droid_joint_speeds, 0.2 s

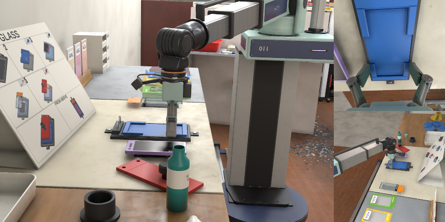R joints 30 83 182 120 0 -83 58, 704 -381 14, 0 0 -100, -100 -3 0, 92. Torso joints 641. Camera 1732 -334 381, -95 -6 -29, -7 100 2

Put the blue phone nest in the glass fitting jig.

[0.00, 0.00, 0.000, 0.000, 0.00, 0.00, 0.00, 0.00, 0.000]
